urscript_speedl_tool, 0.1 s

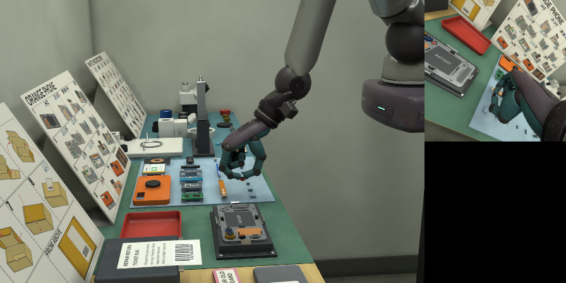R 54 356 1021, 0 100 0, -100 0 -6, 0, tips 17 35 106, 19 55 108, 6 45 65, -10 43 57, -21 41 52. Base. Camera 406, -1 25 97, 100 2 0

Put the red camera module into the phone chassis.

speedl(in_tool([0.269, 0.069, -0.006, 0.00, 0.00, 0.00]), a=5)
rq_move(254)
set_thumb([0.000, 0.000, 0.000])
set_index([0.000, 0.000, 0.000])
set_middle([0.000, 0.000, 0.000])
set_ring([0.000, 0.000, 0.000])
set_little([0.000, 0.000, 0.000])
set_base([0.000, 0.000, 0.00])
